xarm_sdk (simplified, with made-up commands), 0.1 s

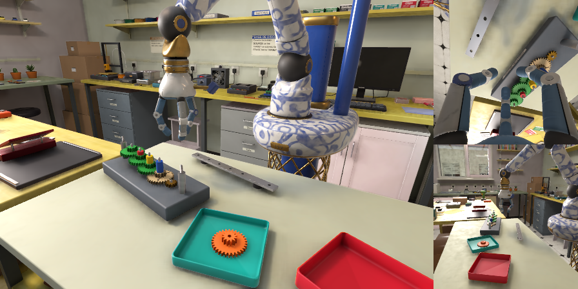R 490 -140 126, 0 0 -100, 100 -9 0, 40, tips 0 -25 146, 26 15 146, -25 14 147. Camera 945 296 327, -77 -53 -36, -57 82 1
arm.set_servo_cartesian([490.1, -139.9, 125.6, 179.8, -0.1, 84.7])
arm.set_gripper_position(238)
arm.move_thumb(0.0, -24.8, 146.3)
arm.move_index(25.8, 14.8, 146.1)
arm.move_middle(-25.2, 14.4, 146.6)

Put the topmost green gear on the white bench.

arm.set_servo_cartesian([522.9, -183.7, 124.1, 180.0, -0.2, 85.7])
arm.set_gripper_position(172)
arm.move_thumb(0.0, -23.1, 145.4)
arm.move_index(21.6, 12.5, 145.2)
arm.move_middle(-20.2, 11.9, 145.1)
